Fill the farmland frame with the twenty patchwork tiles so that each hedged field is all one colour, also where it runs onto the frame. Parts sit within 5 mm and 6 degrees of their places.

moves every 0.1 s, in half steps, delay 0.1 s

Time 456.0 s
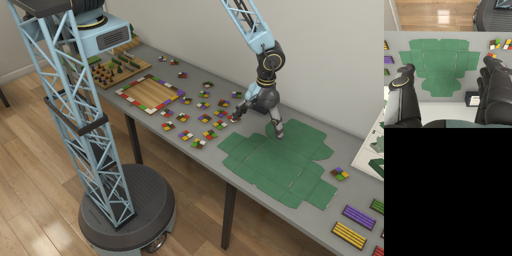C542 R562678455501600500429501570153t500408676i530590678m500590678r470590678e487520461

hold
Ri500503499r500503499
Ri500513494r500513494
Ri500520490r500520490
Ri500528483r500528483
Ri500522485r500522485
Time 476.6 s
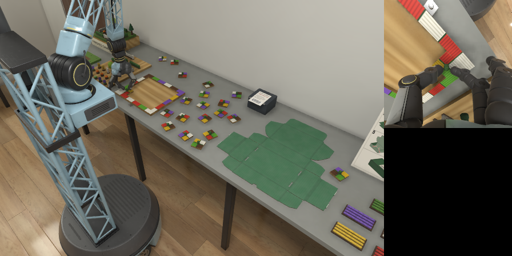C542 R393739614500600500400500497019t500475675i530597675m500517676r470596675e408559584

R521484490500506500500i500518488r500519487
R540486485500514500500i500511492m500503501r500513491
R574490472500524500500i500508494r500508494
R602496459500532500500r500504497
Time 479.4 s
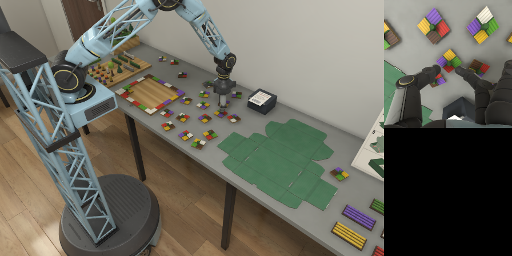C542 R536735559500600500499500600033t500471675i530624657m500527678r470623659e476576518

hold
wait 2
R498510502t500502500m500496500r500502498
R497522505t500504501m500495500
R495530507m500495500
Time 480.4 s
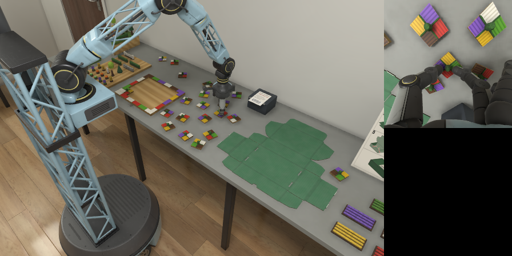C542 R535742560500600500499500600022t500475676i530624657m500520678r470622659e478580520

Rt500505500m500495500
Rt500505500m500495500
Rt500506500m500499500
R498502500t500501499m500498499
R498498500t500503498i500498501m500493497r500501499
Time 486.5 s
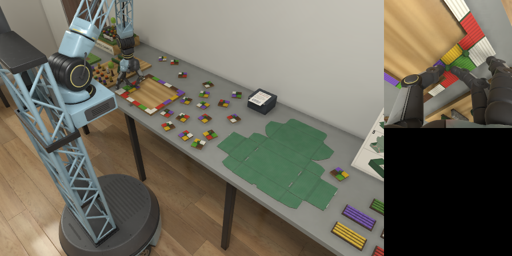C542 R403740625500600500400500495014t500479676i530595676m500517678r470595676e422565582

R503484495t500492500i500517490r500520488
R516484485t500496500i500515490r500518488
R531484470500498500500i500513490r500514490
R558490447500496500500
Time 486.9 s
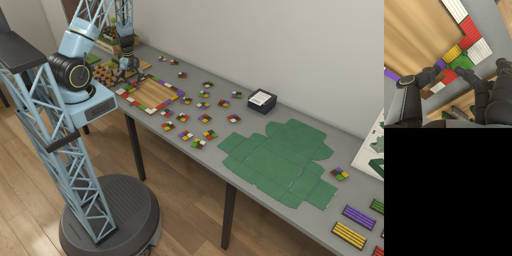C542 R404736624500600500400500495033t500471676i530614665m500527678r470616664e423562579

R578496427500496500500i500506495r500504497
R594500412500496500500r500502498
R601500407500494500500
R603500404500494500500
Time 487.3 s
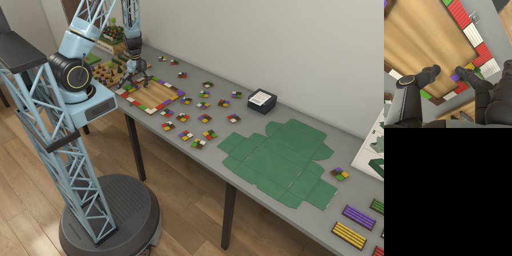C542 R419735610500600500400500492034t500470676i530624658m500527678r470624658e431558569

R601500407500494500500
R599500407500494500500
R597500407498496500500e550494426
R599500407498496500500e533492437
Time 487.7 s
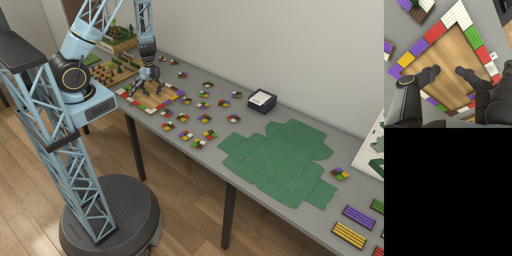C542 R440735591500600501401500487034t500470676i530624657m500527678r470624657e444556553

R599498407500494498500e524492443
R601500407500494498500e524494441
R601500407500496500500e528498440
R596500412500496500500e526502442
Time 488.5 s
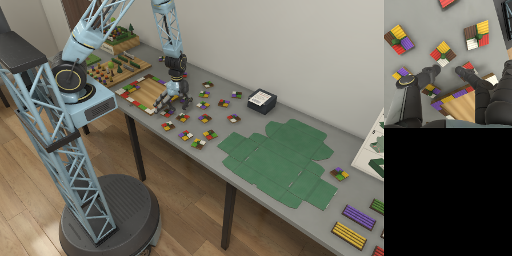C542 R479735554500600501402500480034t500470676i530624657m500527678r470624657e457556525

hold
hold
R498500500500500498500
R500500500
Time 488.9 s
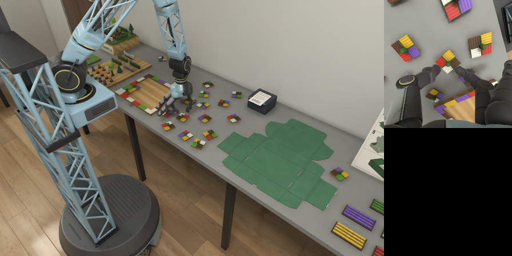C542 R483735551500600500402500480034t500470676i530624657m500527678r470624657e459557521

hold
hold
hold
R500510500t500503500m500497500
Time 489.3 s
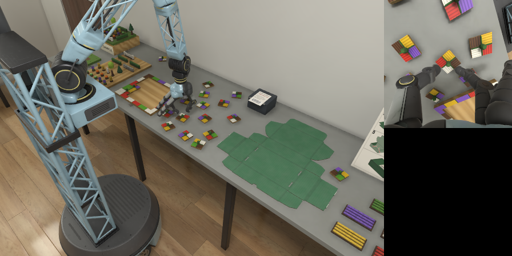C542 R483735551500600500402500480034t500470676i530624657m500527678r470624657e459557522

R500520500500502500500t500505500m500495500
R500528500m500495500
R498530500500502500500t500505500m500495500
R500526498t500505500m500495500
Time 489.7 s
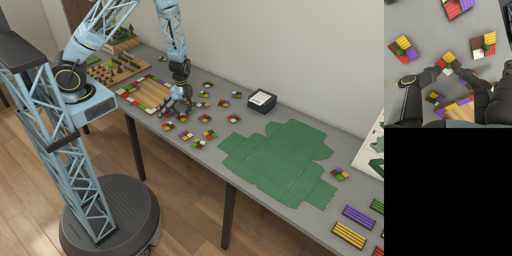C542 R483739551500600500402500481025t500475676i530624657m500523678r470624657e461559524

R500518500t500505500m500495500
R500508500t500505500m500495500
Rt500505500m500495500
Rt500505500m500495500
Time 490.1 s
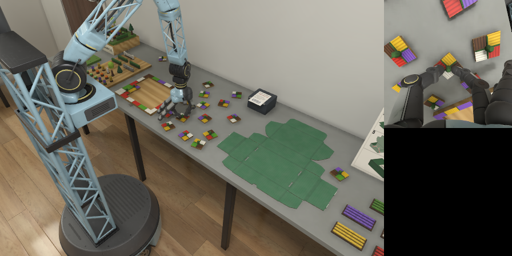C542 R483743551500600500402500481015t500480676i530624657m500518678r470624657e463562527

Rt500505500m500499500
R500500500t500501500m500498499
R500496500t500503498i500499501m500493497r500498502
R500488500t500505497i500493506m500488495r500494505
R498478500500504500500t500507497m500487495r500493506
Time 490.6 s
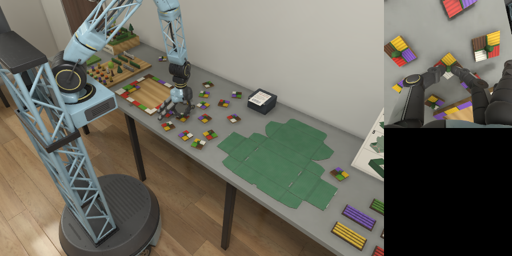C542 R483742551500600500402500481011t500482676i530624658m500516678r470624658e462562527

R489462506500514500500i500492506r500492506
R479450516500526500500i500492506r500492506
R461460529500546500500i500492506r500492506
R446478538500564500500i500492505r500492505
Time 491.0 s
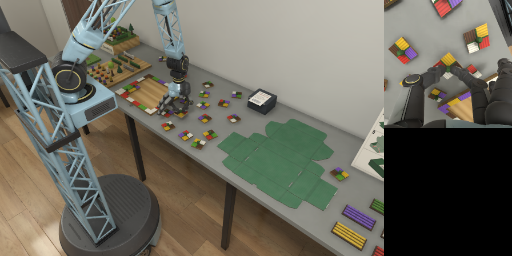C542 R480734553501600500400501494009t500483675i530614666m500515678r470614665e457556525

R437494544500576500500i500492505r500492505
R437498544500578500500i500492505r500492505
R433500547500580502500i500492505r500492505
R432500549498584502500i500492504r500492504
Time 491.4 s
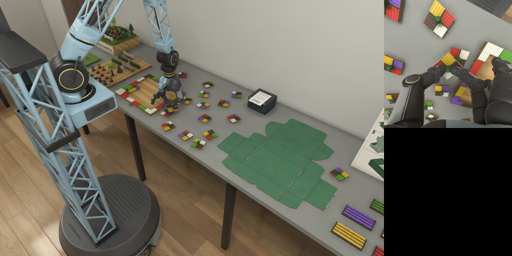C542 R467732562501600500412500547009t500483675i530604672m500515678r470604672e447552538

R430500549498586500500
R428500550500586500500r500495502
R428500550500586500500i500497501m500489496r500496502
R429500547500586500500
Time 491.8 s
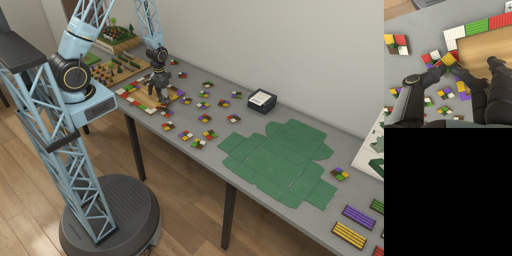C542 R452733572500600500456500590009t500483675i530597675m500515678r470597675e435551553

R430500549500586500500
R428500550500586500500e427500556
R432498549500584502500e424500554
R432498549500582502500e423500548
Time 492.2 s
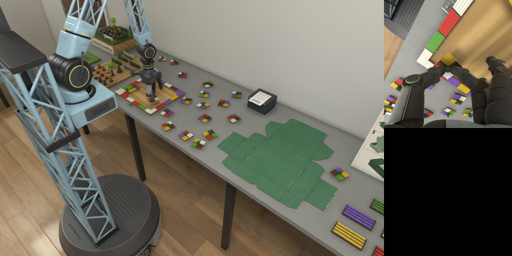C542 R437733582500600500517500599009t500483675i530595676m500515678r470594677e421550565

R433500547500580500500e427502544
R437500544500578500500
R438500542500574500500
R442500539500570500500
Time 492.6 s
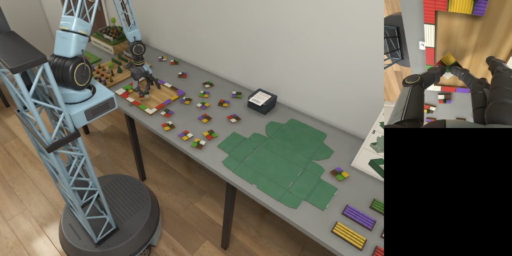C542 R424732592500600500568500573009t500483675i530595676m500515678r470594677e405551575

R444500539500566500500
R444502541500568500500
R444504541500570500500
R451510535500558500500
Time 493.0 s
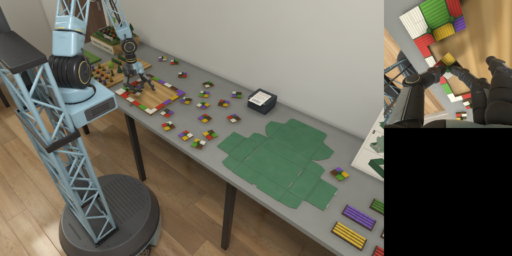C542 R412733600500600500595500532009t500483675i530595676m500515678r470594677e388552582

R466518524500542500500
R482518513502524500500
R493512505
R498506500
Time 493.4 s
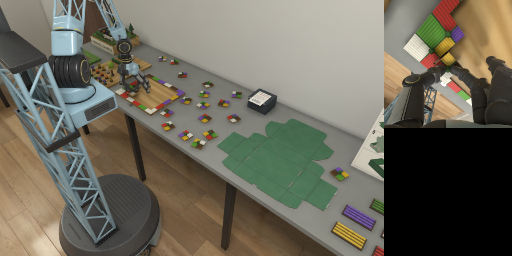C542 R406736605500600500600500505009t500483675i530595676m500515678r470594677e378556587

R502502500500500500500
R500500500
hold
hold
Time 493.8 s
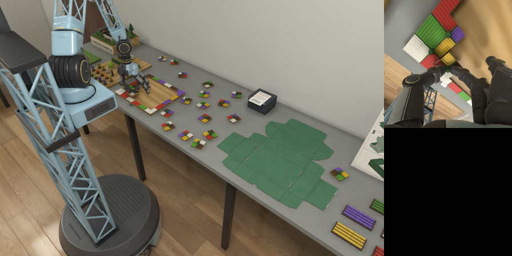C542 R405737605500600500600500505009t500483675i530595676m500515678r470594677e379556587

hold
hold
R502504498
R503510495
R502516498
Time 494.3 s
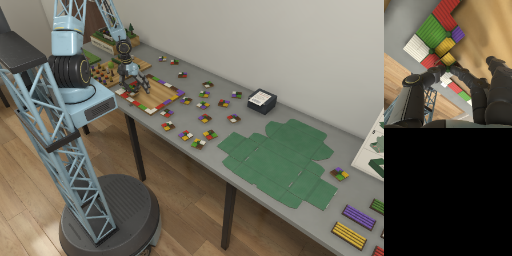C542 R406737605500600500600500505009t500483675i530595676m500515678r470594677e380556587

R500518500
R500516500
R500512498
R496508499
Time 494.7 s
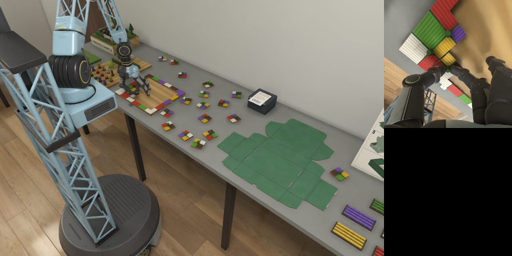C542 R406740604500600500600500505009t500483675i530595676m500515678r470594677e384559589

R492506499
hold
hold
R496504501
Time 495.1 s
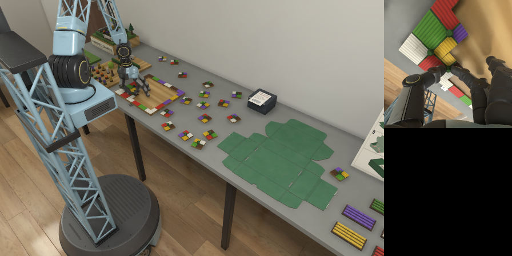C542 R405741604500600501600500505009t500483675i530595676m500515678r470594677e386559590

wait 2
R498502500t500505498m500491497
Rt500502499m500497499
R498500500t500499500m500501500
hold
R498498500t500499500m500501500
R498494500t500499500
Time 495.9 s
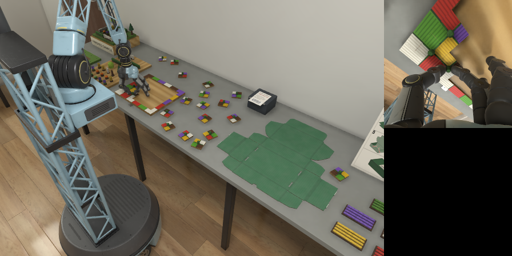C542 R405741604500600500600500505012t500482675i530595676m500517678r470594677e385559590

R500488500t500496500m500503500
R500482498t500493500i500510495m500507500r500510495e468490494
R502482498t500490501i500519489m500510500r500519490e468490492
R502484498i500520488m500507500r500523486e478490492
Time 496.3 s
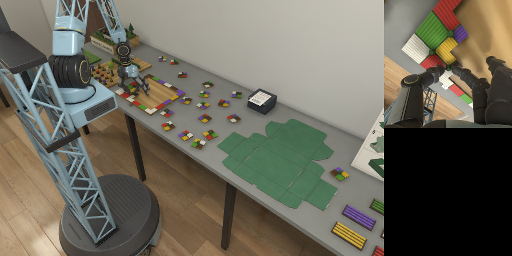C542 R405739604500600500600500505018t500479675i530597675m500520678r470596676e382558589

R515484491t500494500i500518488r500518487e498490488
R529484479500498500500i500511492r500509493e514486485
R552490460500496500500i500507494r500507494e534492488
R573496444500494500500i500504496r500505496e545498492
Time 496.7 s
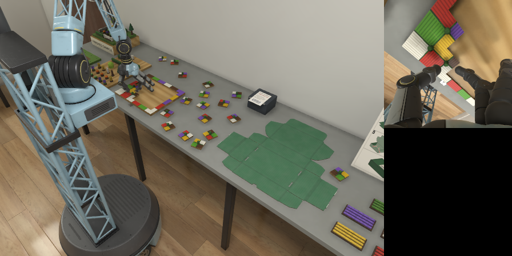C542 R407736602500600501600500506033t500471676i530620661m500527678r470620661e381555586

R588500433500494500500e548504497
R593500428500494500500e558506496
R593500428500492500500
R595500428498492500500
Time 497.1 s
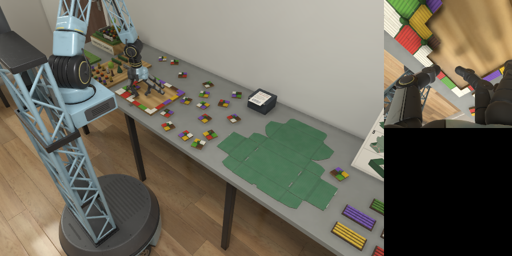C542 R424735589500600501600500510034t500470676i530624657m500527678r470625657e391555584

R598500425498492500500
R598500423500492498500e588504470
R598500425500492498500e582506469
R591500431500494500500e570508473
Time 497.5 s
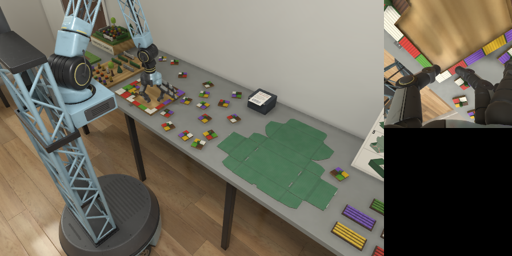C542 R444735574500600500599500516034t500470676i530624657m500527678r470625657e410556579

R572500446500496500500
R548500461
R527500479500498498500
hold
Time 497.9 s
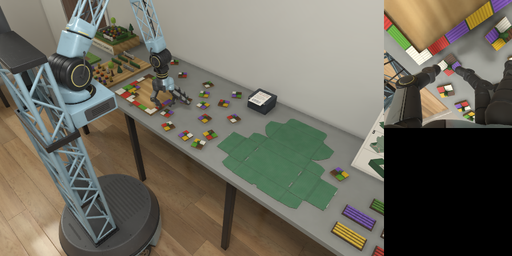C542 R459735562499600501598500520034t500470676i530624657m500527678r470625657e423557573

R502500500
hold
hold
hold
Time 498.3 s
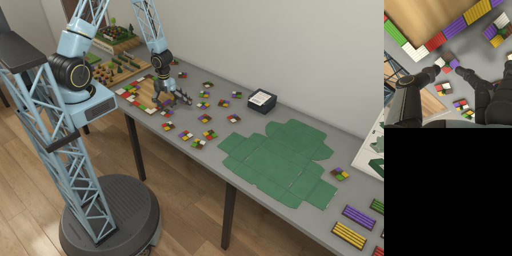C542 R461735561500600500598500520034t500470676i530624657m500527678r470625657e424557573

hold
R500510498498504500500t500501500m500498500
R499520496498506500500t500504500m500495500
R498530498500506500500m500495500
R497530496500506500500t500504500m500495500
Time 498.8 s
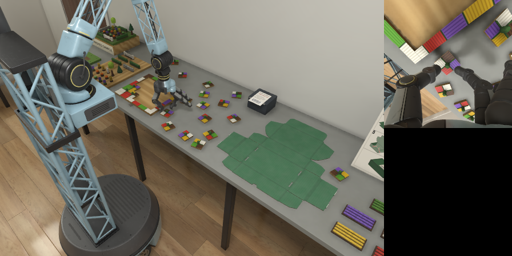C542 R461738561500600500598500517029t500472676i530624657m500524678r470625657e425559574

R500524498t500504500m500495500
R500516500t500504500m500495500
R500508500t500504500m500495500
Rt500504501m500495500
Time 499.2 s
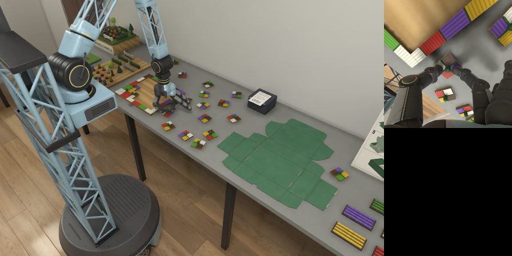C542 R460743561500600499599500515019t500477675i530624657m500519678r470625657e431562574

Rt500504500m500495500
Rt500505500m500495500
Rt500505500m500499500
R500496500t500502499m500496498
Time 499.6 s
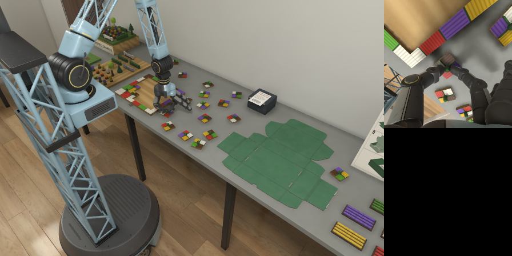C542 R461743561500600500599500515011t500480676i530624657m500515679r470625657e431562573

R500488500t500504498i500496503m500492496r500498502
R498478502500502500500t500506497i500493506m500487494r500493506
R490462514500510500500t500507497i500492506m500488495r500491508
R481452530500520500500i500492506r500491507
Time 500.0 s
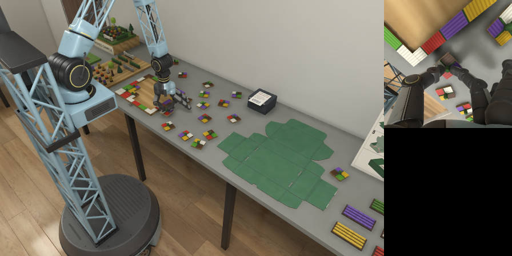C542 R460740561500600500599500515010t500481676i530621660m500514678r470622659e429561573

R466460551500534500500i500492506r500491506e403482538
R457480567500544500500i500492505r500493505e402500552
R453492578498548500500i500492505
R452498582498550498500i500492505r500501499
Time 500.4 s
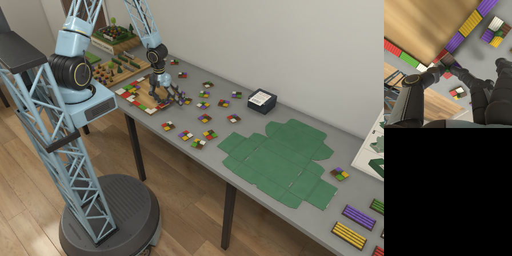C542 R453733573500600500599500488009t500481675i530610668m500514677r470606671e411557580

R450500582500554498500i500493504
R448500583500556500500i500493504
R448500583500554500500i500493504e405522537
R448500583500554500500e403526536
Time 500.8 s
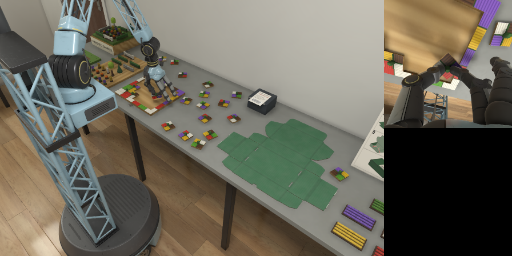C542 R442732589500600499588500452009t500481675i530601673m500514677r470603673e391560590

R449500587502554500500i500494503r500505497e404528530
R449500587502556500500e405530525
R447500587500556500500
R447500587500556500500
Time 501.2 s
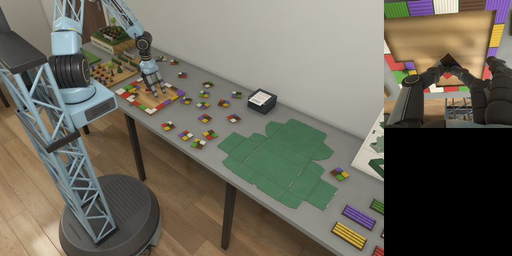C542 R432732607500600500562500422009t500481675i530595676m500514677r470606671e370567597

R447502587502558498500
R447504587502558498500
R444506585500556500500e418546517
R456512571500546500500e438546515
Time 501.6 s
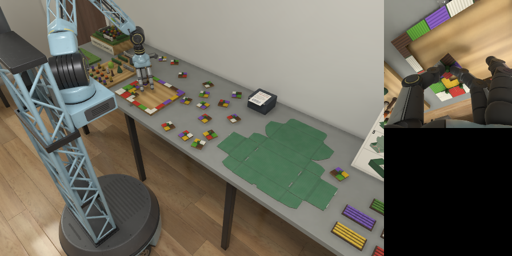C542 R420733625501600500526499403009t500481675i530595676m500514677r470608671e352574600

R470520550502532500500e462538515
R486518525502518500500
R496510509
R498504502
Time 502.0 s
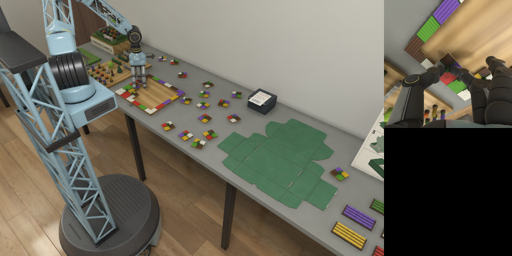C542 R415736634501600499506499400009t500481675i530595676m500514677r470608671e342582603

hold
hold
R500500498
hold
hold
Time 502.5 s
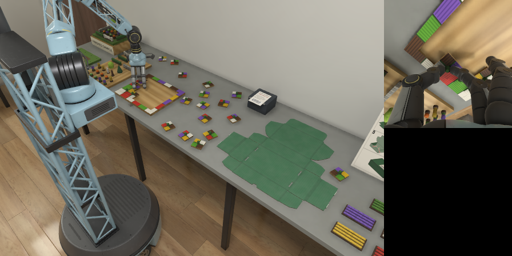C542 R414737635500600500506500400009t500481675i530595676m500514677r470608671e342583604

R500504498
R498510498
R498516498
R500518498
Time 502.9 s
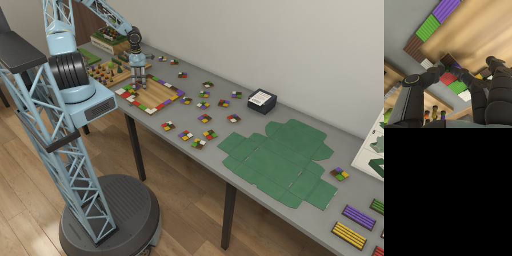C542 R414737634500600500506500400009t500481675i530595676m500514677r470608671e343583604

R502516498
R500514500
R496510499
R492506499
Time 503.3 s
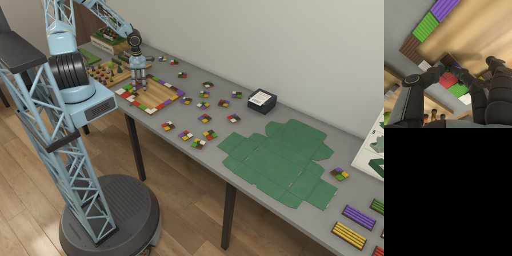C542 R414741634500600500506500400009t500481675i530595676m500514677r470608671e344585605

hold
R494504499
R496502499500502500500
hold
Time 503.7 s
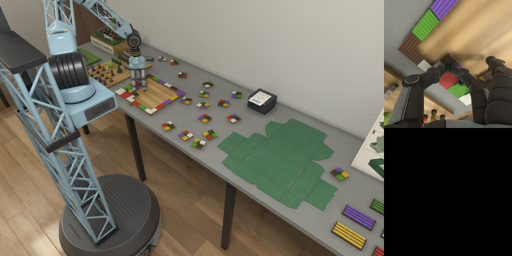C542 R413741634501600500506500400009t500482675i530595676m500514678r470608670e343585605

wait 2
Rt500503499m500494498r500501500
Rt500501500m500499500
R498500498t500499500m500501500
hold
R498498498t500499500m500501500
R498496498t500498500
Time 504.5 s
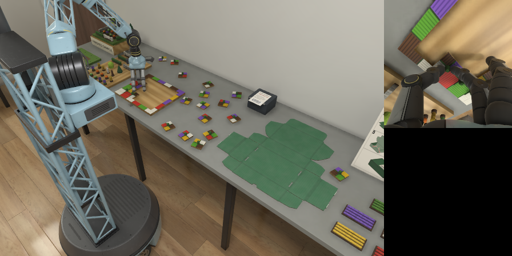C542 R413741634501600500506500400012t500480675i530595676m500516678r470609670e343585605

R498488498t500494500i500502499m500505500
R500482498t500491500i500515492m500510500r500510492
R502480500t500491500i500520489m500510500r500508494
R504482501t500495500i500520488r500513490
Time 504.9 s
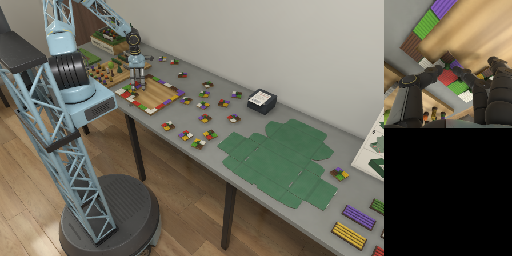C542 R413739634501600500505500400025t500474675i530603672m500522678r470611668e343583604

R520484500500494500500i500516489r500512491
R542484498500486500500i500510492m500502500r500509493e527498505
R579490498500476500500i500506495m500501500r500505496e558504516
R609498497500466500500i500503497r500503497e586508525
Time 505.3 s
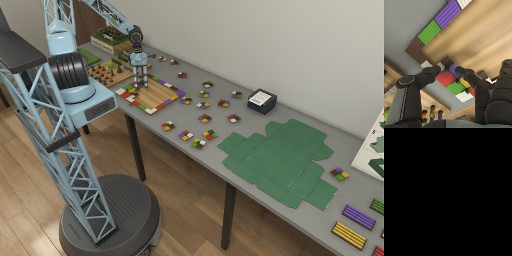C542 R419735634501600500512500401033t500471676i530622660m500527678r470622660e345581604

R630500497500460502500i500502498e607510528
R637500496500458502500r500503497
R637500496500456500500
R637500496500456500500
